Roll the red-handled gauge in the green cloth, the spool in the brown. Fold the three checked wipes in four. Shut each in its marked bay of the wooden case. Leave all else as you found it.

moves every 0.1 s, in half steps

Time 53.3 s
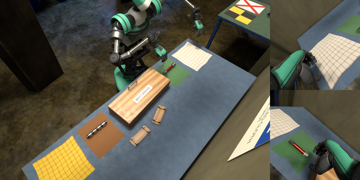C555 R561769523506599508584500446040t515519624i521574625m504574625r487575622l472577609e465758505 L654777617491599494446500584040t515481624i521426625m504426625r487425622l473424609e594716704

hold
hold
hold
hold
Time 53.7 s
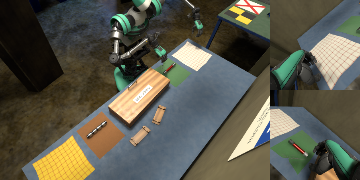C555 R560769523506599508584500446040t515519624i521574625m504574625r487575622l472577609e465758504 L654777616491599494446500584040t515481624i521426625m504426625r487425622l473424609e594716704

hold
hold
R500502500 L495500497
R501504502 L491502492
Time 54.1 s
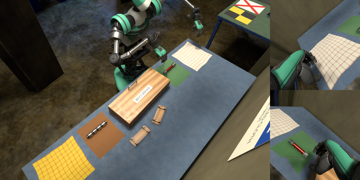C555 R560769523506599508584500446040t515519624i521574625m504574625r487575622l472577609e465758504 L653777616491599494446500584040t515481624i521426625m504426625r487425622l473424609e594716704

R500508503 L482502484
R500512503500498500500 L471504474
R499518506 L461506465500502500500
R499524506502498499500 L452508457
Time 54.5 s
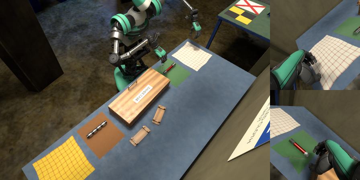C555 R560773524506599509584500447040t515519624i521574625m504574625r487575622l472577609e464759505 L647778610491599494446500584040t515481624i521426625m504426625r487425622l473424609e595717704

R501528507502498499500 L444508450
R501528507500496500500 L440510445500502500500
R501528507501496502500 L439512444
R501530507 L439512444498502501500
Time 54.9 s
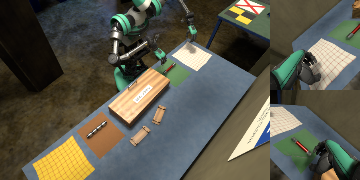C555 R560778525505599510586501448040t515519624i521574625m504574625r487575622l472577609e462761506 L635781599491599495447500585040t515481624i521426625m504426625r487425622l473424609e598720701

R502530506502498499500 L438510445
R501530507502496499500 L436510443501502502500
R499528506 L438510442501502502500
R501530504500498500500 L439510444
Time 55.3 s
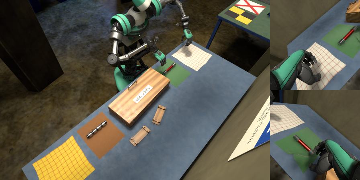C555 R561785526505599510587501450040t515519624i521574625m504574625r487575622l472577609e460763507 L622783587490599495448499586040t515481624i521426625m504426625r487425622l473424609e604730696

R502530506500496500500 L438512445500502500500
R501530507 L436510443
R501530504 L436512443500502500500
R500530503 L436512443498502501500
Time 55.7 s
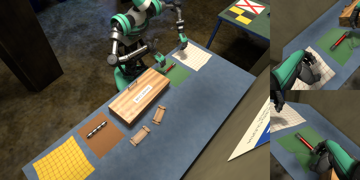C555 R561791527505599511588501452040t515519624i521574625m504574625r487575622l472577609e459765509 L610786576490599495449499586040t515481624i521426625m504426625r487425622l473424609e609744686

R500532503 L439512444
R501530502 L439510444500504500500
R500530500 L438514445e509548426
R500530500 L438518445
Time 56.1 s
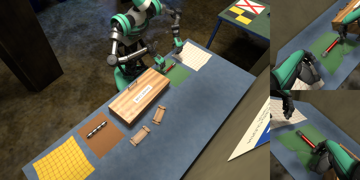C555 R561797528505599511588501452040t515519624i521574625m504574625r487575622l472577609e457767510 L597788564489599495451499587040t515481624i521426625m504426625r487425622l473424609e611756671

R498530501 L444530450500502500500
R498530501 L450542458
R500528500 L467556472
R500526500 L483562485
